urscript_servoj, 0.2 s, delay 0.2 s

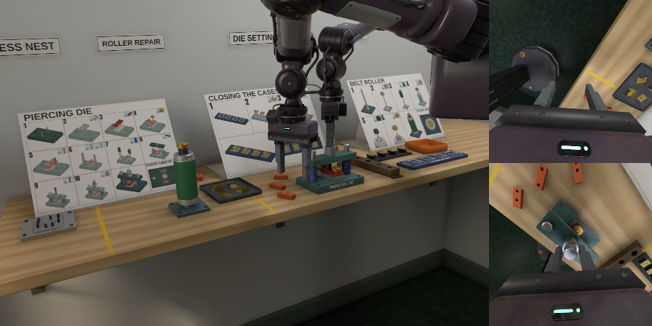R joints 106 24 -109 111 -73 9 156, 415 -61 131, 1 0 -100, 33 -94 0, 32. L joints 114 48 -123 121 -70 6 64, 403 201 119, 0 0 -100, 100 -10 0, 59. Torso joints 782. Base. Camera -6 998 399, 55 -79 -28, -83 -55 -5
servoj([1.8524, 0.4175, -1.9102, 1.9311, -1.2753, 0.1538, 2.7309]) # right
rq_move(181) # right
servoj([1.9942, 0.8385, -2.1447, 2.1145, -1.2139, 0.1081, 1.1192]) # left
rq_move(118) # left
set_torso([0.782])
set_base([0.000, 0.000, 0.0000])

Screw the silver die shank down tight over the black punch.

servoj([1.8806, 0.4103, -1.9433, 1.9367, -1.2429, 0.1696, 2.3845]) # right
set_base([0.000, 0.000, 0.0003])
